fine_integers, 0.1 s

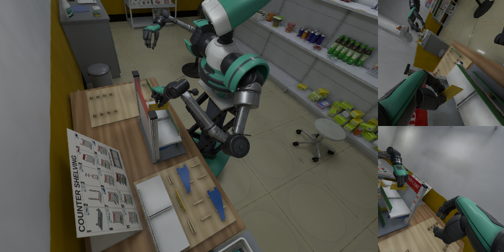R 300 -353 1091, 33 41 -85, 75 43 50, 24, tips 15 27 124, 24 66 125, 6 66 125, -10 41 66, -21 39 60. L 399 45 988, 34 -11 -94, 6 99 -10, 0, tips 15 -41 124, 23 -53 125, 7 -55 125, -10 -42 56, -22 -42 51. Base. Camera 606 669 1582, -36 -56 -75, -89 45 9
30032,-35340,109057,14076,25680,8177,2362,1539,2730,12400,2388,6594,12486,638,6590,12481,-971,4057,6598,-2098,3885,5963,39882,4486,98847,600,27922,-1478,0,1453,-4140,12441,2323,-5307,12540,683,-5513,12514,-1046,-4249,5613,-2185,-4175,5130,0,0,0

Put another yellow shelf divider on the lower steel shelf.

30032,-35335,109053,14077,25678,8173,2317,1542,2731,12401,2307,6518,12485,638,6512,12479,-981,4069,6506,-2072,3888,5977,39950,4503,94852,595,27919,-1497,0,1708,-6103,11621,2130,-4288,12168,596,-4710,12153,-1067,-4275,5577,-2111,-4085,5212,-1,-1,0
